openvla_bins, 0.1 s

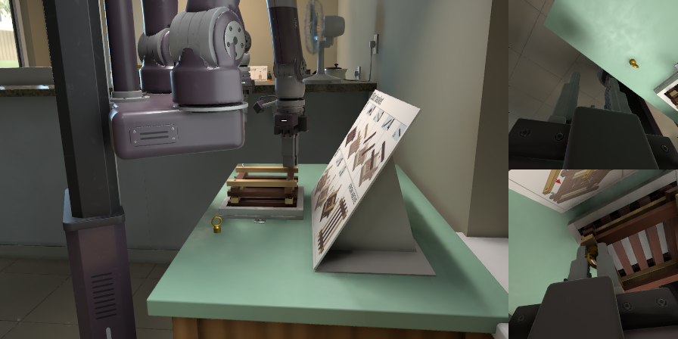R 89 -20 1051, 3 97 25, -39 24 -89, 14. L -45 -157 1295, 2 97 24, 35 22 -91, 36. Base. Camera 338, -2 -97 -25

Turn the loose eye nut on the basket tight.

128 128 128 128 128 128 97 128 128 128 128 128 128 97 128 128 128
